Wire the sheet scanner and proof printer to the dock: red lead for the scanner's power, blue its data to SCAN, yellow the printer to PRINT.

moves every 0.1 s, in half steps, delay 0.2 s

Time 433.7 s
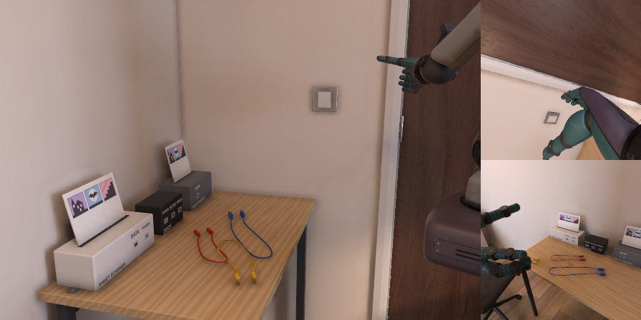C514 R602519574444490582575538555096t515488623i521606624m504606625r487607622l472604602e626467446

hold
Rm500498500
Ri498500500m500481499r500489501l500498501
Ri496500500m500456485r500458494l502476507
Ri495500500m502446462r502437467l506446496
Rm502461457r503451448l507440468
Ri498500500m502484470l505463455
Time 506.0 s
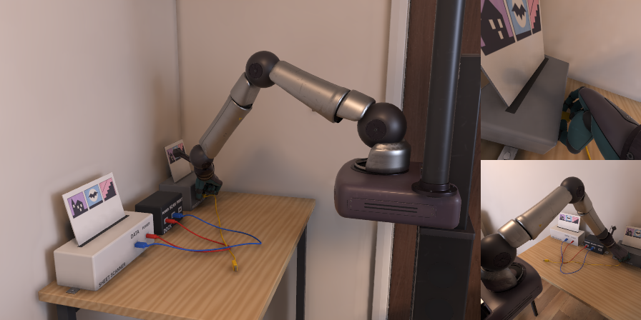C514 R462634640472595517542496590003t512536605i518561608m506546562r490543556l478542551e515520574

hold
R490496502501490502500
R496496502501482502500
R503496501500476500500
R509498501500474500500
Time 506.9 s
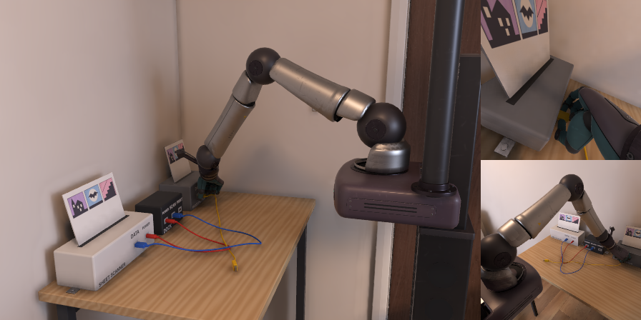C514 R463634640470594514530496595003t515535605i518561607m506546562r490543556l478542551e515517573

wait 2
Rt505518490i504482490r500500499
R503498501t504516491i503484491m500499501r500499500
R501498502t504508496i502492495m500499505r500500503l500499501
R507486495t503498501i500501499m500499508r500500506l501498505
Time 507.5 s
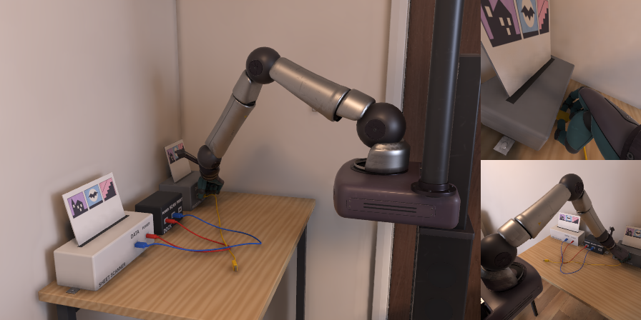C514 R463634640470594513529496596004t515535606i518561608m506546562r490543556l478542551e515517573

R514466488503498501500t502494502i499504500m500499510r500498506l501498508
R526448470508494499500i499504500r500498504
R536440451516484498500t501496500i499503500r500499502
R539444432524474495500t500499499i499501500r500500502
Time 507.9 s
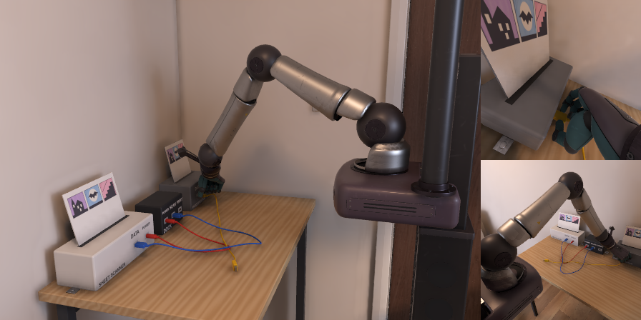C514 R464631639470594514528495596008t517530607i519564608m507544572r490541562l478539557e516515572

R536454420526468494500r500500502l500500501
R535464412527466493500t500501500i500499500r500500502
R535472406527462493500
R533478396526456494500r500499501
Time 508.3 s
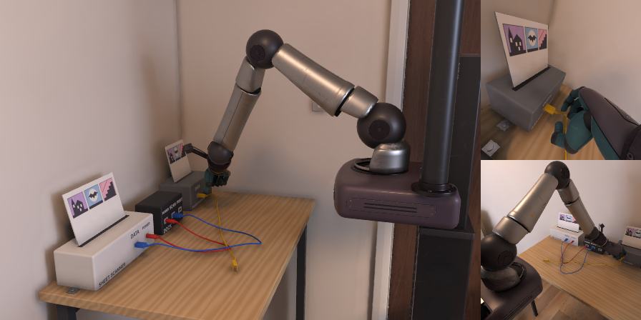C514 R469623629470593521515483597011t518528606i518566608m507544574r490541564l478539559e515506559

R531484387524450495500r500499501
R528488380517444495500
R528492378513442499500
R527496381507438501500
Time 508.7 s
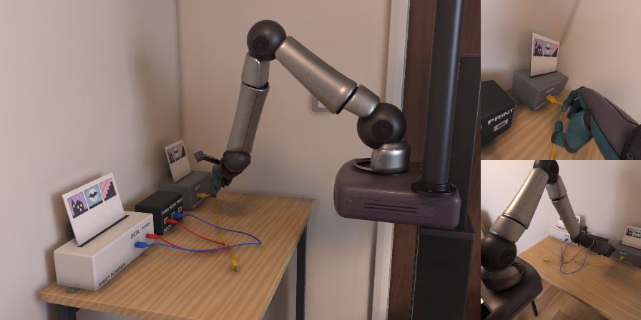C514 R475619613468591527491469595010t518529607i518565608m507544574r490540566l478539559e516501549

R525498383502438504500
R523500389498436505500
R522502391494436507500
R520502392490434506500
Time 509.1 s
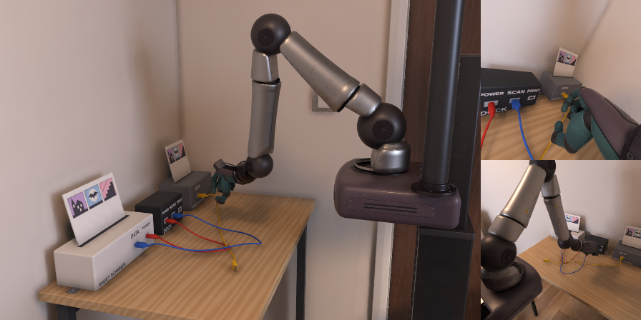C514 R478619594460590519461465585010t518529607i518565608m507544574r490540566l478539559e518497547

R521504394488434507500
R521504394487434505500
R522506396486432503500
R522508396487432499500
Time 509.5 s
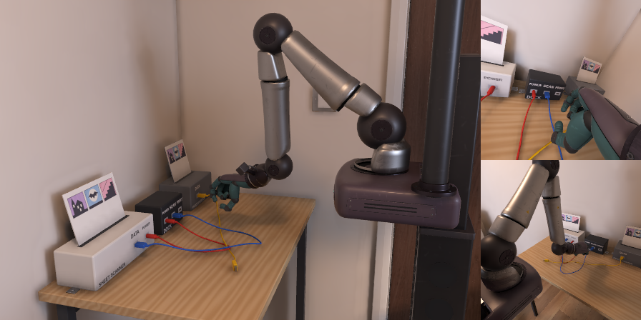C514 R481619576454589500435466568010t518529607i518565608m506544574r490540566l478539559e520497551

R521510394488430496500e500506515
R523512393489430489500e502500504
R522516391489428485500e502494495
R521518394489428479500e504490490
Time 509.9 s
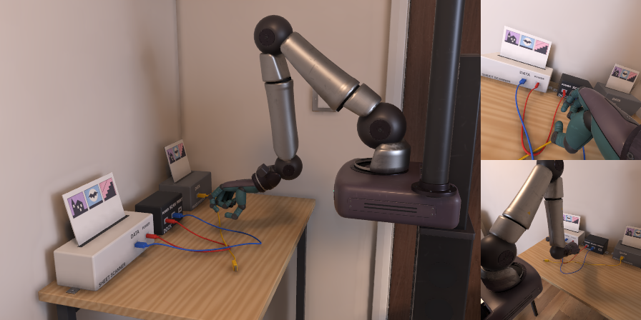C514 R484620558458588477414470542010t518529607i518565608m506544574r490540566l478539559e520498555

R521524398489430472500
R518528408491434469500
R515534422491440469500
R512534441493450473500
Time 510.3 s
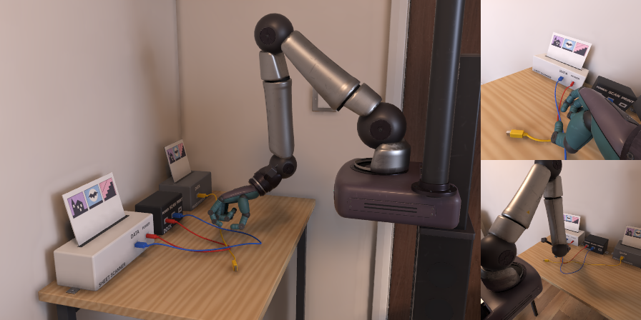C514 R488623540481589459402483508010t518529607i518565608m507544574r490540566l478539559e520497554

R509534459495462476500
R506526478496474484500
hold
hold
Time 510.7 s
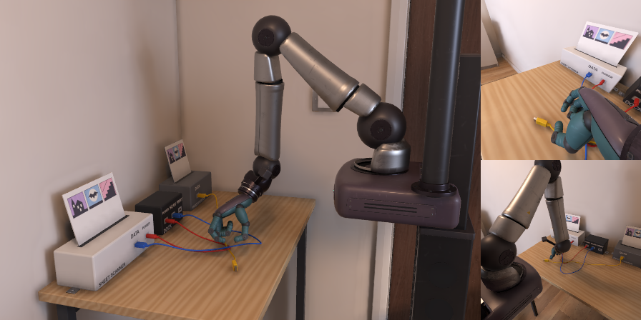C514 R491629530506589454402497482010t518529607i518565608m507544574r490540566l478539559e519498552

hold
hold
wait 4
R513510484498502512500t500502499i500498499
R525520470495504524500t500508497i501492497m500500498r500501498l501500498
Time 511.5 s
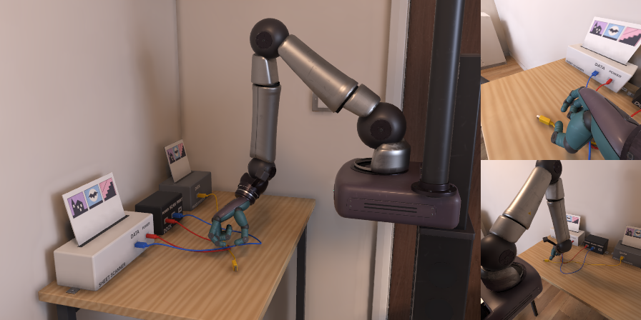C514 R491630529510588454403500478010t518529607i518565608m507544574r490540566l478539559e518500553

R530528464493504535500t500504499i500496499m499500500r500500499l501500500
R527528467493506540500t501509496i502492497m500500498r500500498l501500498
R521526476494506537500t500497502i500503502m500500502r500500501l500500501
R515524485494506533500i499504502
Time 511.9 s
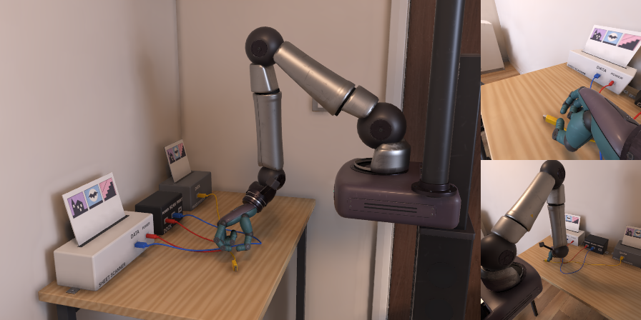C514 R494633525499587451403487479002t518535605i518560606m506544573r490540565l479539559e515505555

R510520492497504523500
R505518496r500500501
R501514497t500499500
R497510499
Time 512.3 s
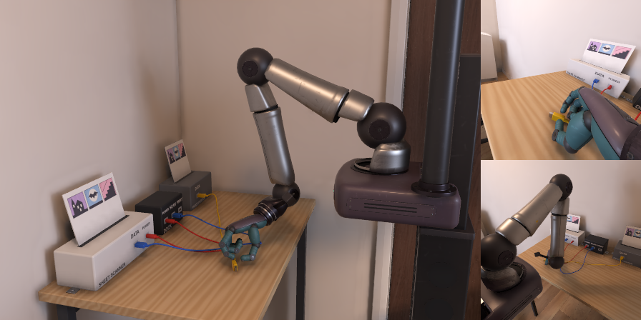C514 R495637522483585449406471482006t518532607i518562608m506544574r490540566l478539559e509517560

R493504499
R491504499
R488506498499500498500
R488508498500500496500i500501502
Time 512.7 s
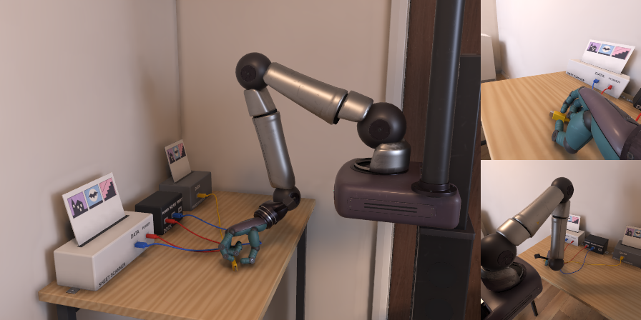C514 R494638522482584449407469483006t518531607i518562607m506544575r490540566l478539559e508520561

R491510499502500490500
R494512500503500486500
R496510500503500477500
R497510499506500467500i500499499
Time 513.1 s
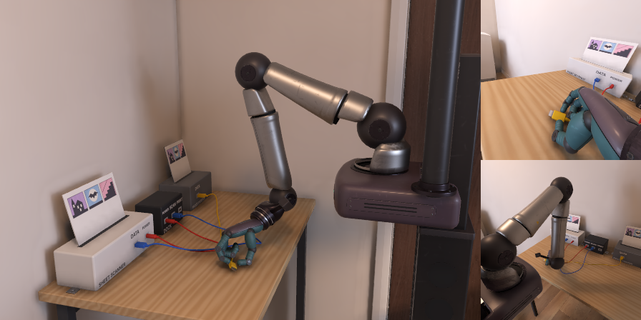C514 R492640522484585450406472483007t518531607i518564608m506544575r490540566l478539559e508520560

R497510499508500458500
R500508500510500455500
R500506500508500466500
Rt499499501
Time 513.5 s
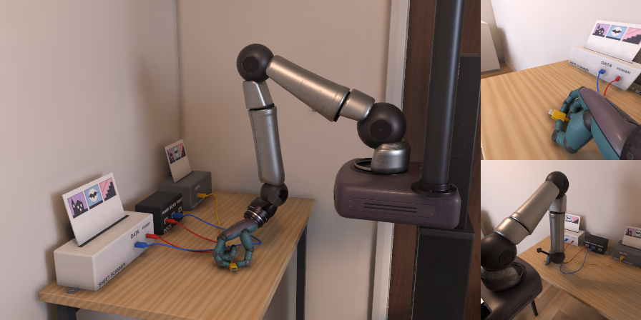C514 R492641522500588452402490482007t518532606i518563608m506544575r490540566l478539559e509515556

hold
R503502501501500497500i499500500
Rt499499500
R503502501i499500501
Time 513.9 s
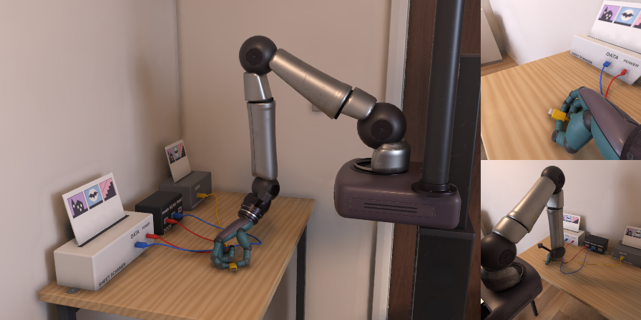C514 R492642522510588454402501482007t518531606i518563607m506544575r490540566l478539559e511510553

hold
hold
Rt500504500i500496501
Rt500505500
Rt500502499i500498499
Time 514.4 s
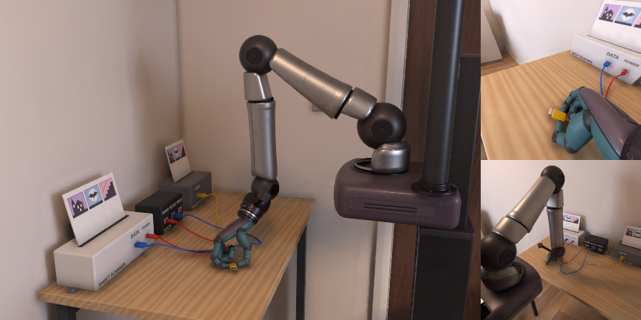C514 R492642522510589455402502482008t517531606i518563607m506544575r490540566l478539559e511510552

Rt501511494i502490494m500500497r500500498l500500498
Rt503519489i504482489r500500497
Rt503522487i504479487m500500497r500500497l501500497
R503498501m500500497r500500497
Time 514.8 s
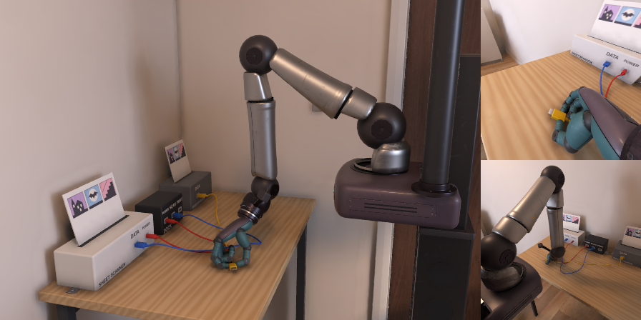C514 R492642522510589455402502482005t517533606i518562607m506544574r490540566l478539559e511510552

R503494501i504480488m500500497r500500497l501501498
R507480501m500500497r500500497l501501498
R516456502500502500500t502517491i503483490m500500497r500500497l500500498
R537440517501512497500t501512494i502487493m500500497l500500498e537438491
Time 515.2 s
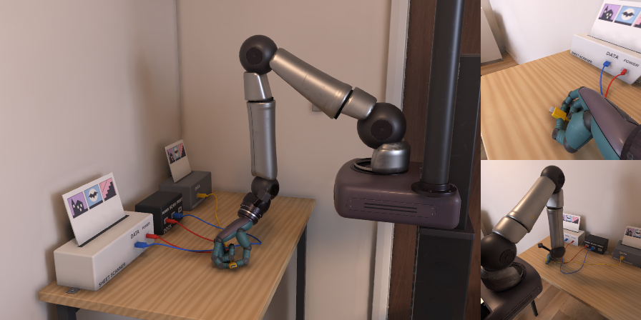C514 R492642522510589455402502482003t518534605i519561607m506544569r490540562l479540556e511510552

R564436545506528493500t501508497i502491496m500500497r500501497l500500498
R589450574511544489500t501509496m500500497l500501498
R602472601514556486500m500500497r500501498l500501498
R607492618515560483500t501512494i502489494m500501498r500501499
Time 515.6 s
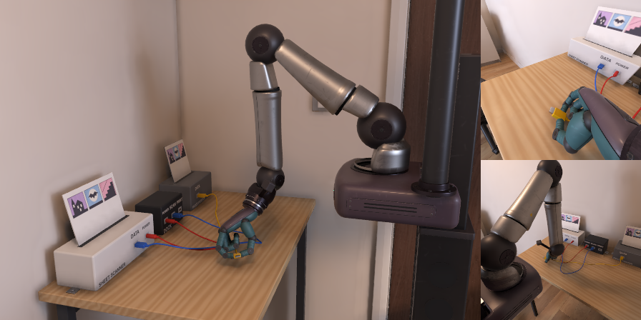C514 R497634524509589455401503487004t518534606i518561607m506544566r490540558l479540553e516502552

R601504629514562481500t501514492i502486492l500501499
R587508637514562481500t502516491i502485491r499501499e519500546
R567506646518562486500t502518490i503483490r499501499
R542504645524562495500t503520489i503481488r500501499
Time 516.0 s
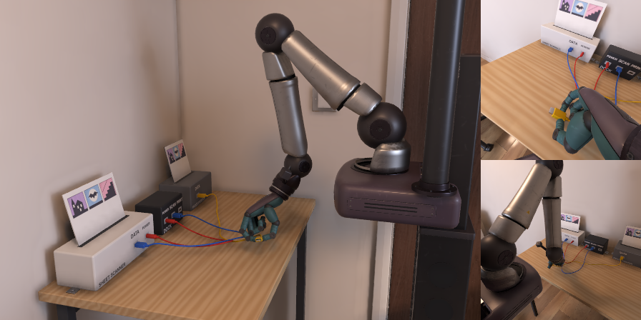C514 R512631541503591460402511519004t517534605i519561607m506545563r490542557l478542551e521497556

R517502631530558505500t504521488i502479487
R495500614534554514500t504521488r500501500
R479500595536552520500
R467498578536550524500
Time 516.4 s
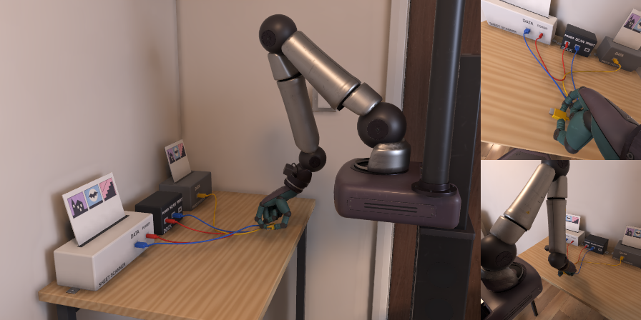C514 R520632564495595470415512551003t516535605i519560607m506545563r490543556l478542551e523497562

R460498566532548526500
R455496558530548526500
R447496550527550528500
R443496545522552528500
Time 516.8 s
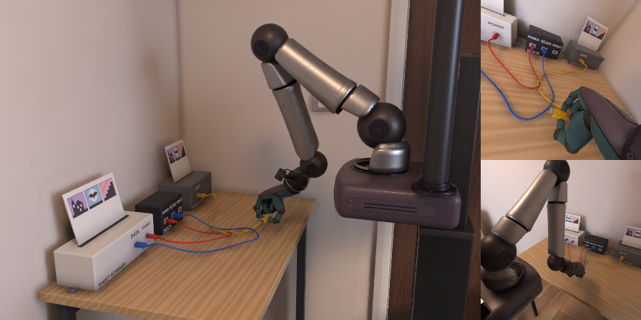C514 R515632579479597491432492573003t516534605i518560607m506545563r490543556l478542551e517504560

R435496542517556525500
R430496540509558522500
R423496538501560519500t504519489i504481488
R419496534493560514500t504521488i505480487
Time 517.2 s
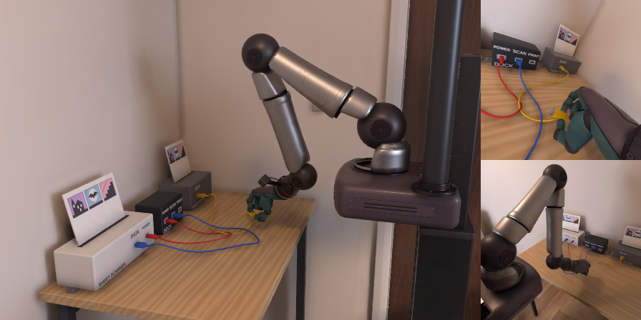C514 R506632587465593511457474586003t516534605i518560607m506545563r490543556l478542551e512509555

R417496530483558507500
R419496525477554503500t503519489i504481488
R423496519473548498500t504521488i505480487
R429496516472542496500
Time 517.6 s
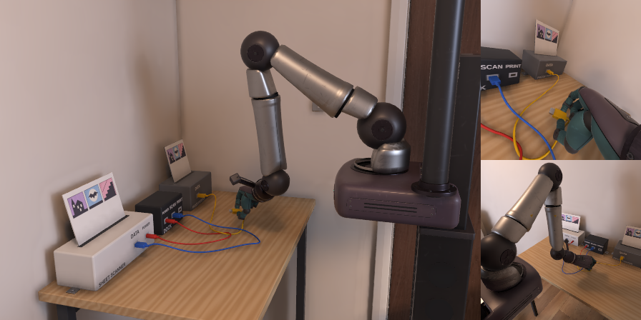C514 R493631594463590522489473596003t517534605i518560607m506545563r490543556l478542551e512507550

R434496512474536494500
R438496513474530494500t503520489i504481488
R442498511475528493500t503516492i503484491
R446498511477524492500t503514493i503486492r500500499
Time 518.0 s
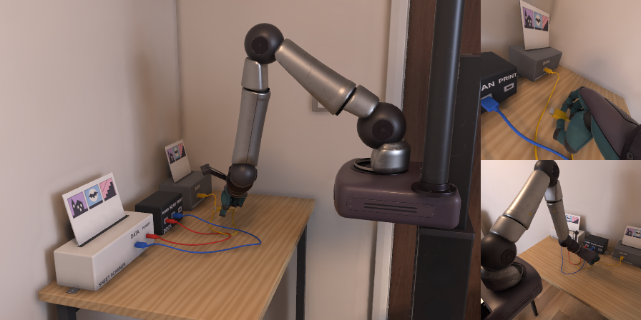C514 R482631597470594517513486598003t517534605i518560607m506545563r490543556l478542551e514503548

R456498509482518492500t502510495i501489494m500501499
R469498509487512495500
hold
Ri502490495
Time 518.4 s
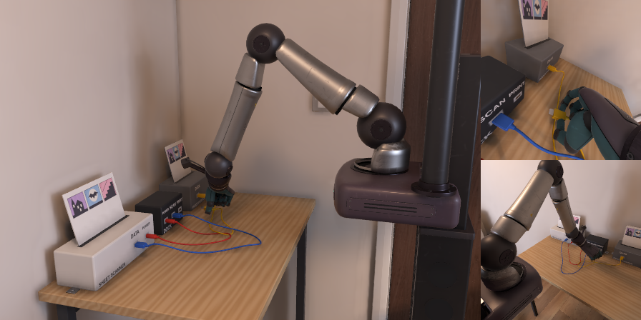C514 R472631598475596509527497596004t516534605i520560608m506545562r490543555l478542551e516503554

Rm500500501
Rt502510496
hold
R500500500
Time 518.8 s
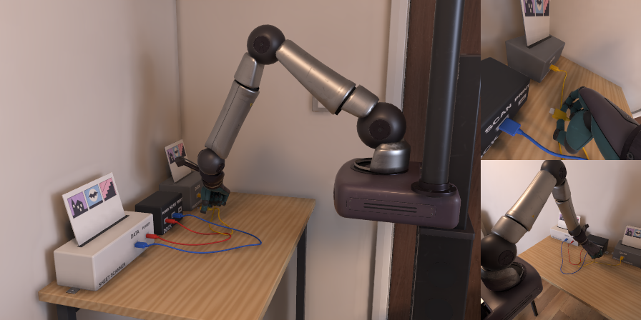C514 R470631598477597507529500596004t517534605i518561608m506546562r490543555l478542551e516503556

hold
hold
hold
R487502505498498496500
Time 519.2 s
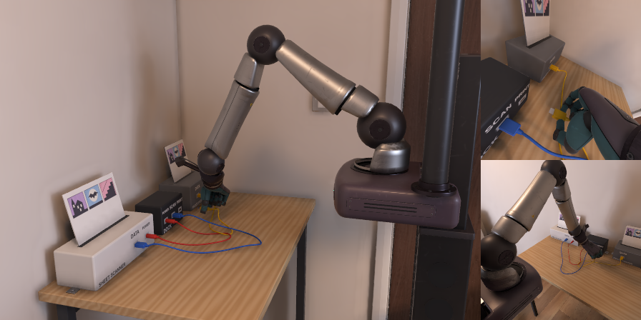C514 R470631598477597507529500596005t517533606i518561608m506546563r490543555l478542551e516504556

R470508512498496494500
R453512517495494493500
R446516520494492492500
R447512520
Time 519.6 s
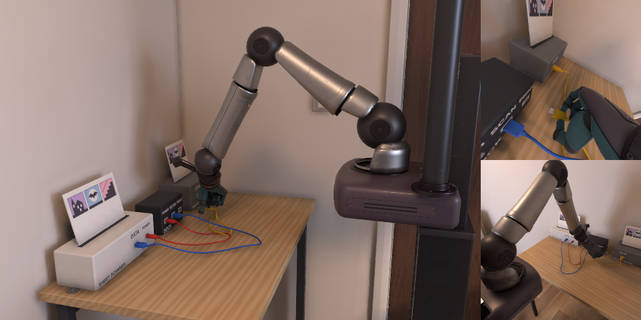C514 R467632599479598506528500596005t517533606i518561608m506546563r490543555l478542551e516505557

R453510517498494494500
R464504513
R473502509
R483500505
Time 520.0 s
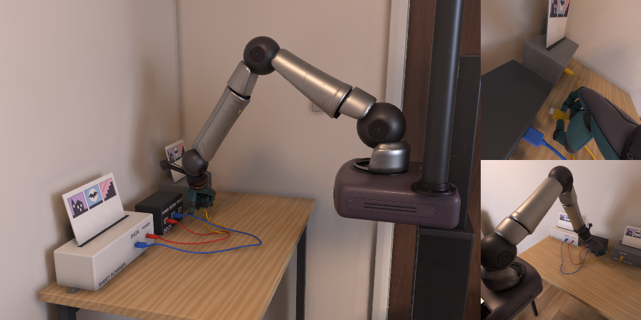C514 R459634602482598503525501597005t517533606i518561608m506546563r490543555l478542551e514510562

R489498505e495508498
R494498507e497504497
R499498507498502501500
R498498505498510505500
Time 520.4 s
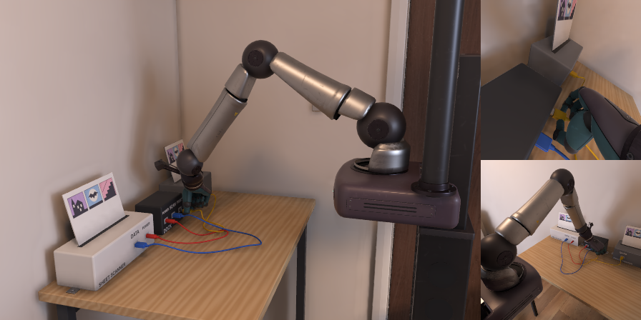C514 R456634603483598503524501597005t517533606i518561608m506546563r490543555l478542551e513513563

R496498500495520509500
R490498496492530518500
R483496496489534526500t502512494i502489495
R478494498490534528500t503515492i503487493
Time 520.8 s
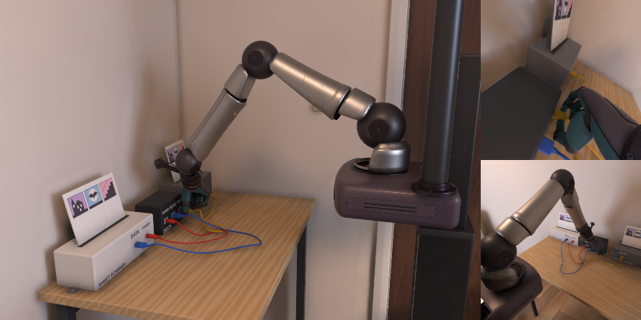C514 R455634603480598503530503595005t516533606i518560608m506546563r490543555l478542551e513513563

R472494501490528524500t504516491i503485492
R467494503493520516500t506518490i503483490
R465494504498512510500t507519490i502481488
R467494505t509520488i505479487
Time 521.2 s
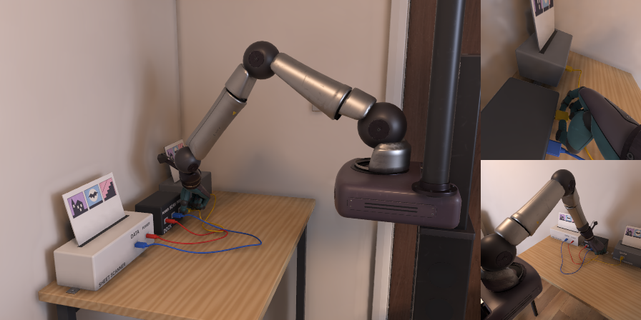C514 R453634603468595502545513588003t512535605i519561607m506546563r490543555l478542551e513513564

R477496503t509521488
R479494502
hold
hold
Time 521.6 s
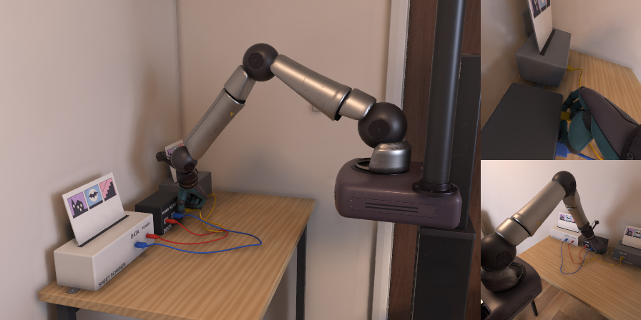C514 R451634604466594503548515586002t510536604i518561607m506546563r490543555l478542551e513515565

hold
R478496500501502502500
R475496502501506502500
hold
R475496502500504500500
hold
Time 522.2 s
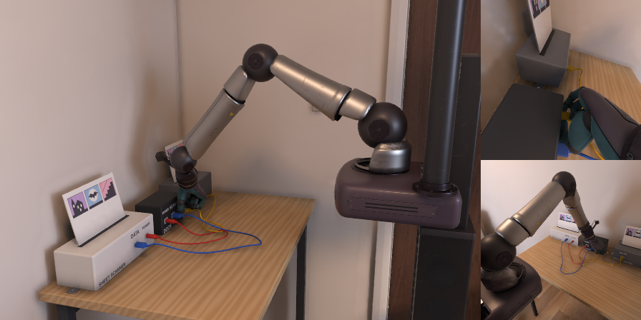C514 R451634604466594504550515586002t510536604i518561607m506546563r490543555l478542551e512515565

hold
hold
hold
R489496500499490503500
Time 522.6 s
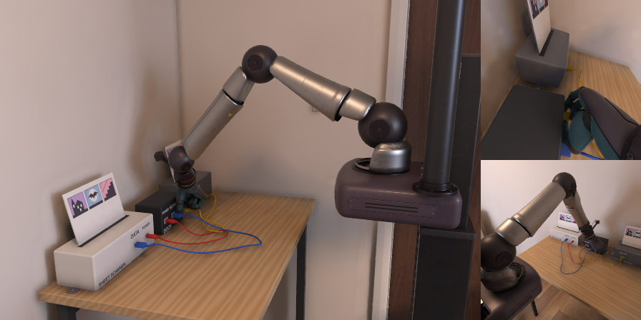C514 R450634604467594504552514584002t509536604i518561607m506546563r490543555l478542551e512516565

R497498499499480503500
R504498500501470502500
R511498500500468500500
R511498500500476500500
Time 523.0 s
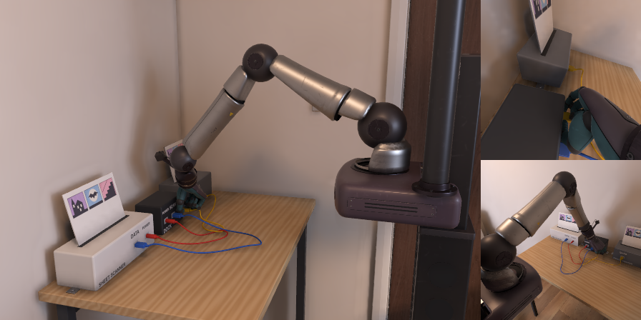C514 R450634604466594502547515587002t510536605i518561607m506546563r490543555l478542551e512515565

hold
R506498500500494500500
Rt507518490i504482490
Rt506513493i503486493m500500498r500501499l500500499
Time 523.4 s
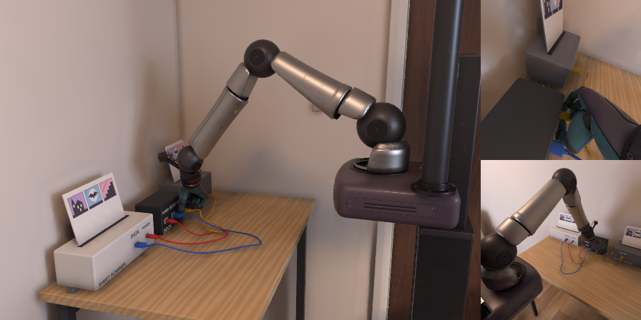C514 R451634604465594498536515592003t513535605i518560607m506546563r490543555l478542551e514512565

Rt505510496i502489495m500500499
Rt504511495i501488494
Rt504513494i500486492r500500501l501500501
Rt505516491i503484490m500500501
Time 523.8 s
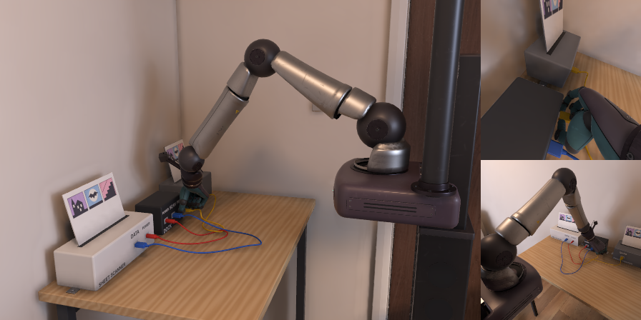C514 R452634604466594498535515592004t514534606i519561608m506546561r490544555l478542550e514512565

Rt504513494i502487493r499500500
Rt504512495i502488494
Rt504514493i503486492
Rt504511495i502489494
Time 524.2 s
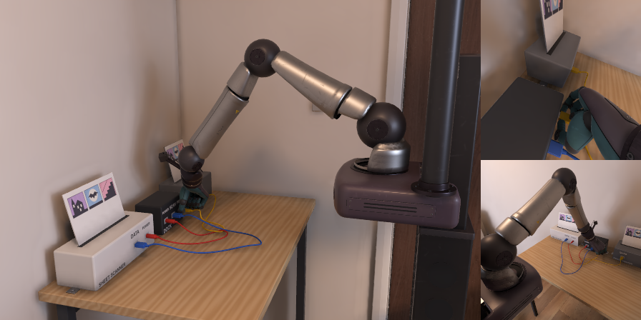C514 R452634604466594498535515592004t515534606i518561608m506546562r490543555l478542551e514512565

hold
Rt504512495i502488494
Rt504514493i503486492
Rt504517491i503484490r500500501
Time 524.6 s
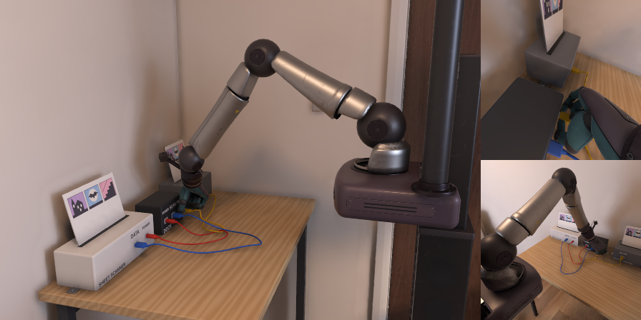C514 R452634604466594498535515592005t515534606i518561608m506546562r489543555l478542551e514512565

Rt504515493i503486492
Rt504517491i501483490
Rt505519489i498482488
R501496497500500500500t506521488i497481488r500500499
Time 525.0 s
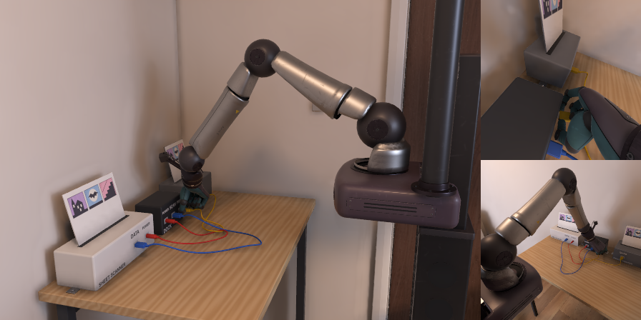C514 R452634604466594498536515592003t514535606i526559608m506546562r490543556l478542551e514512566

R507498497t507521487i501479486
R514498497t507518490i502481488
R516500498t506514492i503485491m500500499r500501499l500500499
R517500495t505510495i502489494
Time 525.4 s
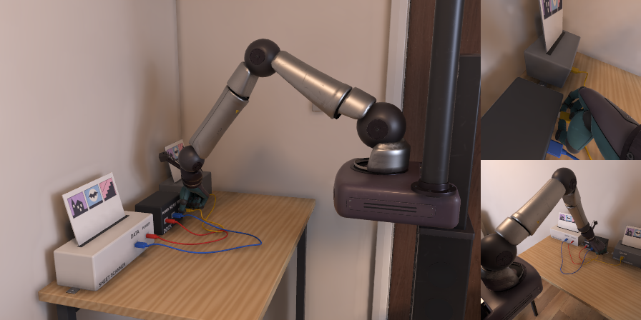C514 R452634604466594498536515592003t513535606i518560608m506546562r490543556l478542551e514512565

R517500495r500500499
R519498494501500497500e499492487
R526494494503498497500
R531492491506496493500
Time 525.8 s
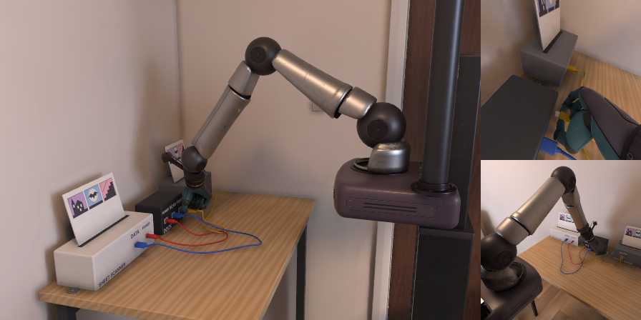C514 R454634603466594498536515592005t516534606i519560608m506546562r490544555l478542550e515511565

R537492489508496492500
R539492490510494492500
R540492488510494492500
R540490488508494492500
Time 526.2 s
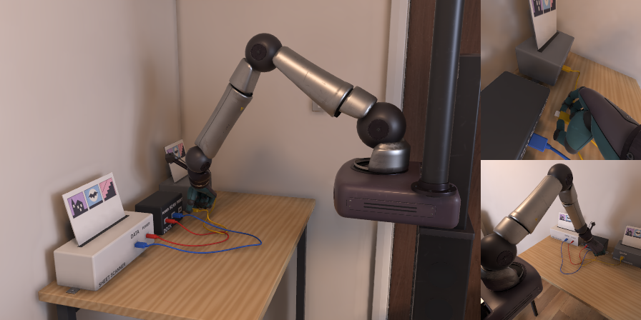C514 R459633602469595500534511593005t516534606i519560608m506546561r490544555l478542550e515508562

R538490488507496491500
R538492488507496491500
R538492488509496490500t502511495m500499501r500500501l500500501
R533492491508496492500
